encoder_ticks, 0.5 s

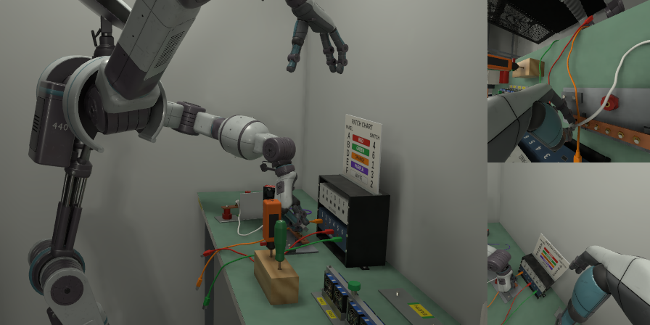R joints 19 122 22 123 108 -66 43, 500 -334 1457, 0 0 -100, 100 0 0, 119, tips 21 -14 152, 30 130 154, 6 130 155. L joints 89 24 -94 100 80 -56 -86, 638 -127 953, 61 -18 -77, 73 50 46, 0, tips 16 -49 151, 32 -71 155, 9 -54 85. Torso joints 545. Base. Camera -346 -1419 1470, 50 85 -19, 86 -50 2
2265,3437,2297,3447,3275,1300,2542,119,21,-14,152,30,130,154,6,130,155,3060,2318,978,3182,2957,1407,1073,0,16,-49,151,32,-71,155,9,-54,85,545,0,0,2048

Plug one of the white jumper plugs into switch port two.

2267,3436,2297,3446,3276,1300,2542,119,21,-14,152,30,130,154,6,130,155,3024,2344,1015,3196,2897,1500,1255,1,24,-70,143,29,-46,143,9,-54,79,544,0,0,2048
